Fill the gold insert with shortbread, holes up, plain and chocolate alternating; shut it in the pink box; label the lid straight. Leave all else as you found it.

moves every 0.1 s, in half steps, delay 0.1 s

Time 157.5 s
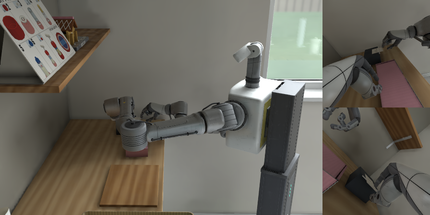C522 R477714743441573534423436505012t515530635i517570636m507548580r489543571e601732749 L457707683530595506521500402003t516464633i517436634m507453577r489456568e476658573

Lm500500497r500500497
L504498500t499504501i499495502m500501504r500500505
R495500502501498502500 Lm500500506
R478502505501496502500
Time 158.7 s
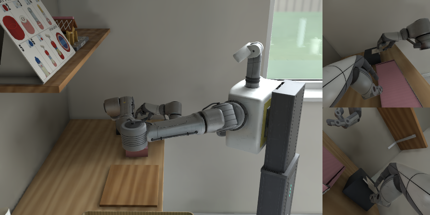C522 R468715744440573533424436503012t515530635i517570636m507548580r489543571e595730749 L457707683530595506521500402009t516468634i516432636m507453580r489456571e476658572

Ri500494500
Rt501506500i500494500 L503498501
Rt501505500i501494500
Rt501505500i501494500
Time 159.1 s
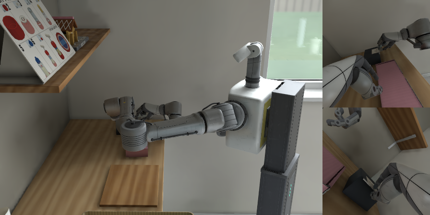C522 R468715744440573533424436503001t516538635i517563636m507548580r489543571e595730749 L457707683530595506521500402009t516468634i516432636m507453580r489456571e476658573

Rt501505500i500498500
Rt500501499i500496499
Rt500504498i501492497m500499499r500500499
Rt500508497i502487496m500500496r500500497
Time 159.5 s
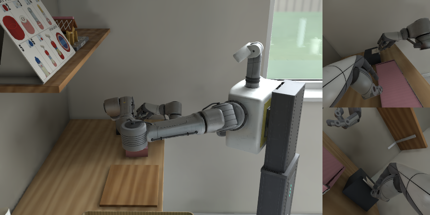C522 R468715744440573533424436503000t517542634i517562636m507548580r489543571e595730749 L457707683530595506521500402009t516468634i516432636m507453580r489456571e476658573

Rt501510497i503485495
Rt500509497m500500497r500500497
Rt500507498m500500497r500500497
Rt500506498i502487495m500500497r500500497
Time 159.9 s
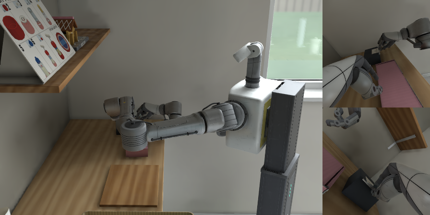C522 R468714744440572533424435503000t518545633i518560636m507547576r489543568e595730749 L457707683530595506521500402009t516468634i516432636m507453580r489456571e476658573

Rt499506498m500500497r500500497
Rt499506498m500500497r500501497
Rt499505498m500500497r500501497
R504494500t499505498m500500497r500501497
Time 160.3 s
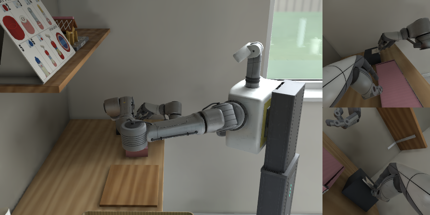C522 R468714744440572533424435503000t518545633i518560636m507547572r489544564e595730749 L457707683530595506521500402009t516468634i516432636m507453580r489456571e476658573

R506480499t499505498i501486495m500500497r500501498
R511462500t499505498m500501498
R515452500t499506498m500501498r500502499
R518444501t499504499i501494498e485476526
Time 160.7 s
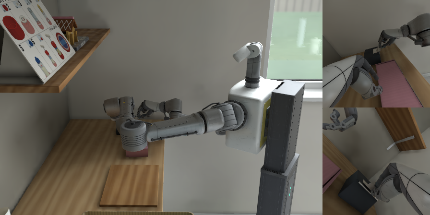C522 R469709744440573533424435503000t518544633i518556635m507548568r489545561e594729750 L457707683530595506521500402009t516468634i516432636m507453580r489456571e476658573

R520436500t499502500i500497499m500500501
R518440481500498500500t499502499m500499503r500499502
R511458447501496502500t499502499
R502480416499496503500t499502499m500500502r500499503
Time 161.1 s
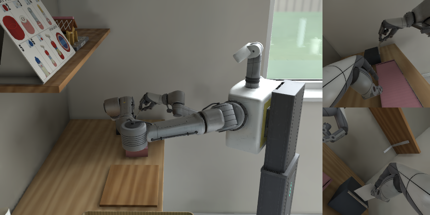C522 R472697741439572533424435502000t517544634i518557635m507548570r489546562e591724754 L457707683530595506521500402009t516468634i516432636m507453580r489456571e476658573

R496496397500494504500
R494510387500494504500e471518440
R496518388500496504500t500503499m500500501e470504463
R499522389500496504500t500504499e469488483
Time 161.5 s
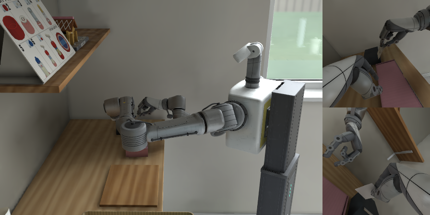C522 R471698718436571530426433499000t517543634i518557635m507548571r489545564e584727743 L457707683530595506521500402009t516468634i516432636m507453580r489456571e476658573

R500526391499496503500t500505498i501496498e463476495
R501526403t500506498i501494498m500500499r500500499e464478492
R502522427500496500500t499506498i501493497m500500497r500501498e475492478
R502512455t500507498i502492497r500501497
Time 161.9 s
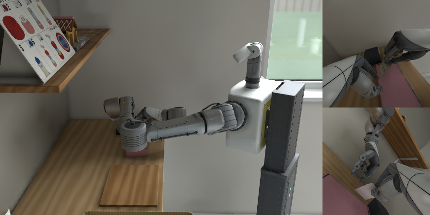C522 R470703696434569529427432498000t518544633i518557635m507548571r489546563e577724740 L457707683530595506521500402009t516468634i516432636m507453580r489456571e476658573

R503502481t499506498i501493497m500501498
Rt499503499i500497499m500500499
R503498503t499502499m500500501r500499501
Rt499502499m500499502r500499502
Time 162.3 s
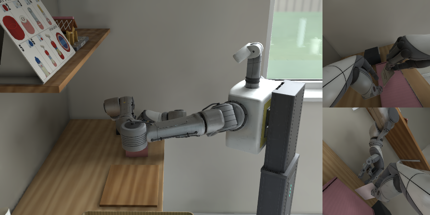C522 R470704692434570529427432497000t517544633i518557635m507548569r489546561e575724737 L457707683530595506521500402009t516468634i516432636m507453580r489456571e476658573

Rt499502499m500499503r500499502
Rt499503499r500500502
Rt499503499
Rt499503499r500500501
Rt499503499
Rt499503499
R502500499500500504500t499501500i500498499m500500501
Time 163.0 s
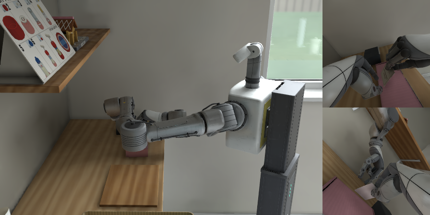C522 R470704692434570528427432497000t517543633i518557635m507547572r489545564e575724737 L457707683530595506521500402009t516468634i516432636m507453580r489456571e476658573

R502500499500498509500t499501500r500499501 L503500497500498500500
R500508500502496510500t499502500
R498522501t499502500i500498500
R503530501t499501500i500499500m500500501r500500501 L506506508
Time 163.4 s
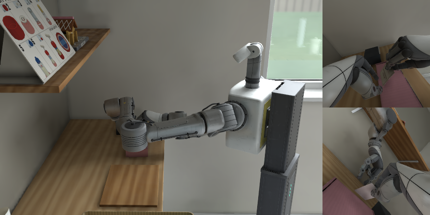C522 R470705692430566528430428496000t517543634i518557635m507547573r489545565e577725738 L457707683530595506522500403009t516468634i516432636m507453580r489456571e477658572

R512526501t499500500i500499500m500500502 L511518524
R516522502t499500500r500500502 L514530537
R519522503t499500500m500500502e518508507 L516536541
R519524503t499500500i500500499r500500502e517508508 L514536531
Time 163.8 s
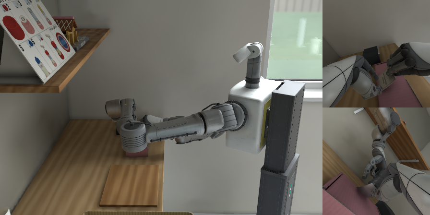C522 R471711692430566528431428495000t517542634i518557635m507547574r489544566e581728737 L458711687530595506522499402009t516468634i516432636m507453580r489456571e476661576

R518524501t499500500i500501500m500500502 L509534516
R513518499t499500500 L507528506
Rr500499501 L503518503
Ri500499500 L503508501
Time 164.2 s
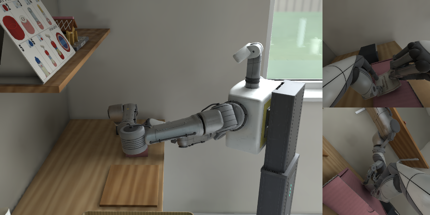C522 R474716692430566528431428495000t517542634i518558635m507547576r489544568e585730738 L460719692530595506522499402009t516468634i516432636m507453580r489456571e475665579

Rm500500501 Li500499500
L507506501
L515504500
L522504501i499499500
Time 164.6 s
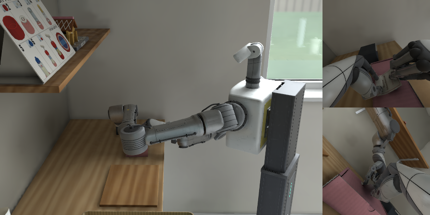C522 R474716692430566528431428495000t517542634i518557635m507547577r489544569e585730738 L460719692530595507522500403009t516468634i517432635m507453580r489456571e475666580

L525506502t500500501
L522506501i500498500
L513506501
Ri500501500r500500501 L506508499i500499500
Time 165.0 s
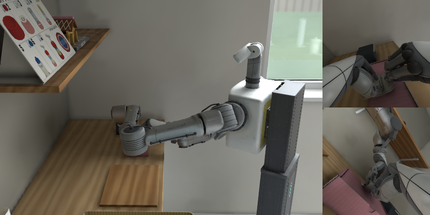C522 R474716692430566528431428495000t517542634i518557635m507547578r489544569e585730738 L464719692529595506522500403008t516466634i516432635m507453580r489456571e475666579

Rt499497500i499504501m499500501 Lt500502500
Rt499494500i499508501m499500502r500500502
Rt499493500i499508500m500500502r500500502 Lt500503500i500501500
Rt499494500m500500502 Lt499503501
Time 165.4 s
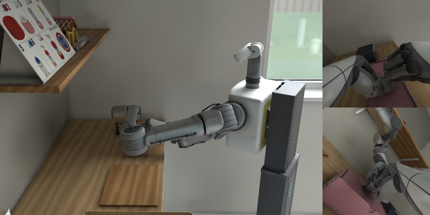C522 R474716692430566528431428495000t517539634i517561636m506547579r489543570e585730738 L464719692529595506522500402008t516466634i517431635m507453580r489456571e475666579

hold
Rt500497500 Lt499503501i499500500
Lt499504501
hold
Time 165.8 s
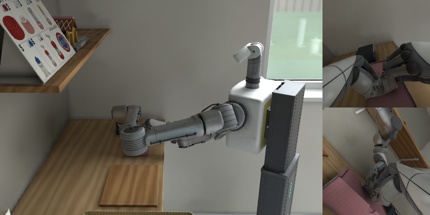C522 R474716692430566528431428495006t516534634i517566635m507547581r489543571e585730738 L464719692530595506522500403007t516466634i517432635m507453580r489456571e475666579

hold
R510496502 Lt499505501
R516494502
R521492502
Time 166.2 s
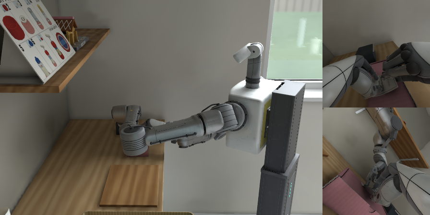C522 R474716692430566528431428495007t516533634i517566635m507547581r489543571e585731738 L464719692530595506522500402008t516466634i516432635m507453580r489456571e475666579

R525492502t500497500i500503500 Lt499505501
R533490505t499493500i499506500 Lt499505501
R542484510t498489499i499509500 Lt499505501i499499501
R553474525t498489499i499508500e527498532
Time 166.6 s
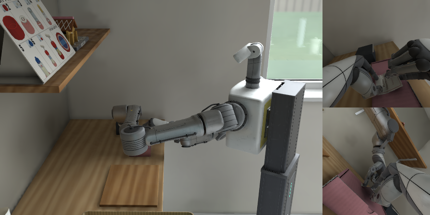C522 R479715692430566528431428495010t515532634i517568635m507547581r489543571e588732739 L465719692530595506522500403008t516467634i516432635m507453580r489456571e475666579

R557468540t499491499i500505500e532494543 Lt499505501i500499500
R549468542t499495500e530494539 Li500499500
R539474533t500498500e525494531
R523484518t500501501
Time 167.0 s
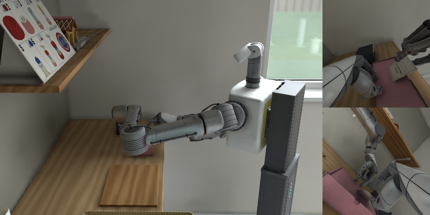C522 R490709699430566528431428495025t514520633i516576635m507547581r489543571e595731747 L464719692530595507522500403009t516468634i517432635m507453580r489456571e475666579

hold
Rt501503501
Rt501504500
hold
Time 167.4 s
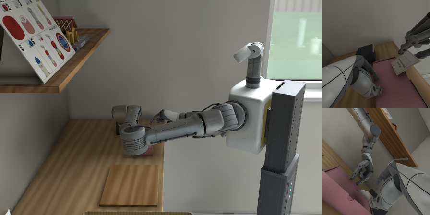C522 R493707702430566528431428495024t514521634i516576635m507547581r489543571e597731749 L464719692530595506522500403009t516468634i517432636m507453580r489456571e475666579

Rt501503500
Li499499500
Rt500502500
hold
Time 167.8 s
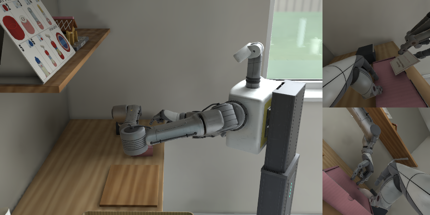C522 R493707702430566528431428495020t514525634i516576635m507547581r489543571e597731749 L464719692530595506522500403009t516468634i516432636m507453580r489456571e475666579

Li499498500
hold
Lt499504501
R497498497497500497500i500497500 L504502498
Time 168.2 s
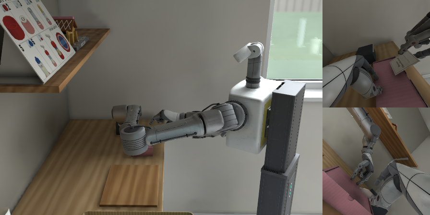C522 R493707702430566528431428495019t515526634i516576635m507547581r489543571e597731749 L464719692530595506522500403009t516468634i516431635m507453580r489456571e475666579

R490492491494502492500t500499500i500496500 L504492498
R480492485495502489500i500496500 L502480495
R473496479497500493500i500495500 L502468490t500500499i500501500e499480494
R469502479498500496500i500495500 L504466485t500497499e501476487
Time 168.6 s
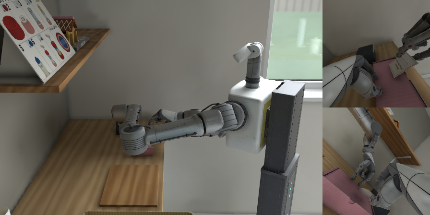C522 R490707700434570526427432498018t514525634i517573635m507547580r489543571e592730746 L464718692530595506522499403013t515471635i516431635m507453580r489456571e475665578

R467506480501500497500t500501500i500499500 L504470481
R466506482501500497500m500500499r500500499 L503474477t500498500
R468504482499500498500t500503500i499500500m500500498e473488484 L503476477
R476504485r500500499e480488489 L503482483
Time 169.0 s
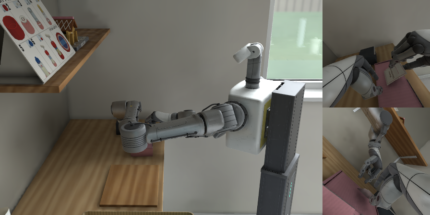C522 R482708695436572526425434498016t514526634i517570635m507547580r489543571e585729741 L464711688530595507522500403010t515468634i516432635m507453580r489456571e476660574

R490502491500500500500i500499500r500500499 L503490492
Rt500502500i500499500
Rt500502500i500499500
Ri500499500
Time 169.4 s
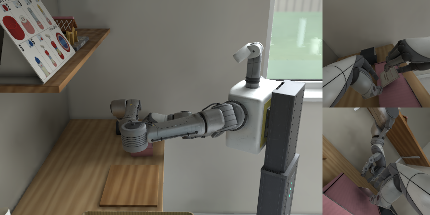C522 R478709693436572526425434498013t515528634i517569635m507547579r489544570e582728740 L464709685530595506522500403009t516468634i516432635m507453580r489456571e477658572

Rt500502500i500498500
hold
hold
Rt500502500i500498500
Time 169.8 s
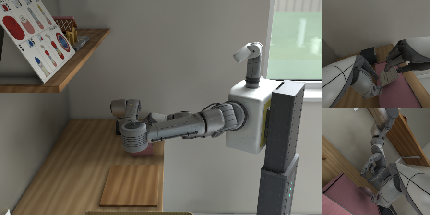C522 R478709693436572526425434498010t515531634i517567636m507547578r489544570e582728740 L464709685530595506522500402009t516468634i516432635m507453580r489456571e477658572

Rt501503500i500501500m500500502r500500502
hold
Rt500502500
hold
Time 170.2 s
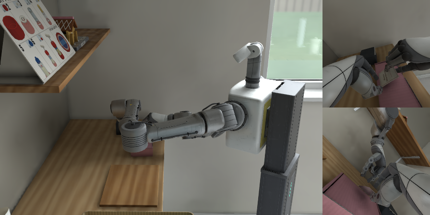C522 R478709693436572526425434498007t516533634i517567636m507547580r489543571e582728740 L464709685530595506522500403009t516468634i516432635m507453580r489456571e477658572

hold
R502502504500498500500
R502506504
R502508504 L508502503
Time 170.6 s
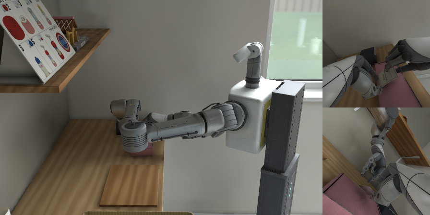C522 R478710693436572526425434498007t516534634i517568636m507547580r489544572e582728740 L464709685530595506522500403009t516468634i516432635m507453580r489456571e477658572

R503510501 L511508506
R504512500 L515514509
R507514501 L517520510
R507514501t500499500 L517522510
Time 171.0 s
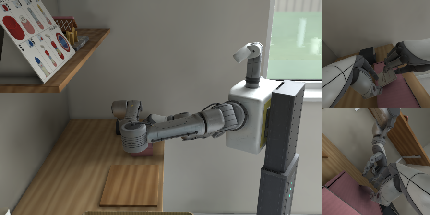C522 R478712693436573526425434498007t516534634i517568636m507547580r489544572e584728740 L466711686530595506522500403009t516468634i516432635m507453580r489456571e477660573

R507514501 L515522509
R506512499 L512522508
R506510499 L509522505
L507518501
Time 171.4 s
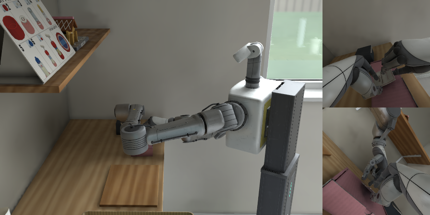C522 R479715694436572526425434498008t516533634i517568636m507547580r489544572e586730740 L469716688530595506522500402009t516468634i516432635m507453580r489456571e476663574

L504516500
L504512500
L504510500
L504512500i500499500
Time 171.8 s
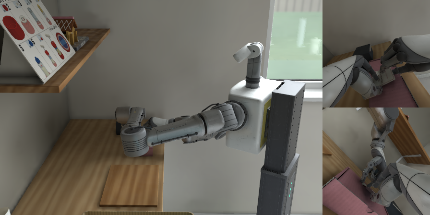C522 R480716693436572526425434498008t516533634i517568636m507547580r489544572e587730740 L469719688530595507522500403009t516468634i517432635m507453580r489456571e477665574

hold
hold
hold
hold
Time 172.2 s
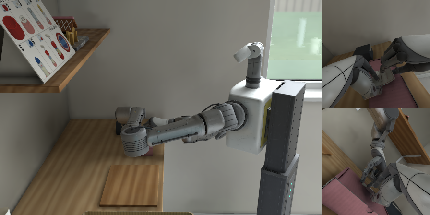C522 R480716693436572526425434498008t516533634i517568636m507547580r489544572e587730740 L469719688529595506522500403009t516468634i517432635m507453580r489456571e477665574

Li499498501
Lt500499500
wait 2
R499498503500500489500t500498500i500502500
R495498504500500476500t499497500i499503500
R495498502501500469500 Li499497501
R496498502502500466500t500499500e451468498
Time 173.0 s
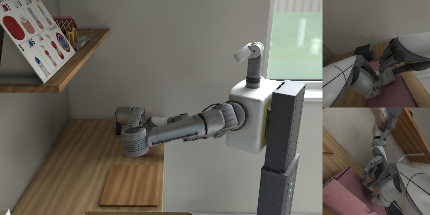C522 R479716694442578525419441498010t515532634i517569636m507547580r489543572e584729740 L469719688529595507522500402009t515468634i517433635m507453580r489456571e477665574

R498500501502500466500 Li499496500
R497500499502500466500e450456505
R500502500501500469500e448446516
R501502502501500473500e457446521 Lt500499500
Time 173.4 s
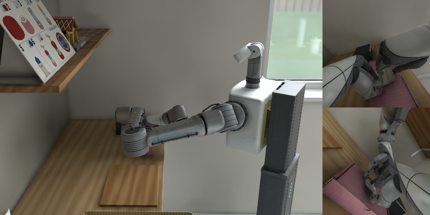C522 R479717694464589527407463496012t515531634i516570636m507547581r489543572e573721740 L469719688529595507522500402009t516468634i516432635m507453580r489456571e477665574

R505500502501500482500e471460517
R510496502500500491500e484474514
R512498501500500496500e495490509 Li499496501
R512498501
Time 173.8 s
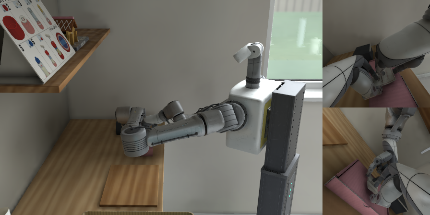C522 R480718694476593528403477496012t515531634i516570636m507547581r489543572e567713744 L469719688529595506522500402009t516467634i516432635m507453580r489456571e477665574

R514498502
R514496502
hold
hold
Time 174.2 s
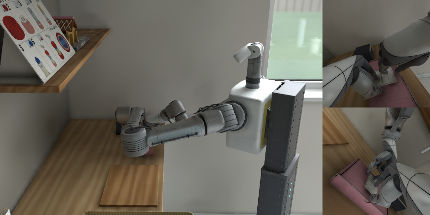C522 R483718694477593528403477496012t515531634i516570636m507547581r489543572e568713745 L469719688529595506522500402009t516467634i516432635m507453580r489456571e477665574

Li499496501
Li499496502
R503498501
hold
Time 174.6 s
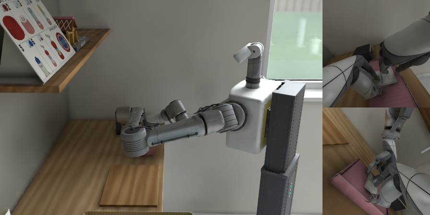C522 R483717694477593528403477496012t515531634i516570636m507547581r489544572e568713745 L469719688529595507522500402009t516468634i516432635m507453580r489456571e477665574

hold
Li498494501
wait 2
Li498493501
hold
R501500502
hold
Li498493501
hold
Li498492501
R502498504 L504510500
R508488512499500507500 L502500504
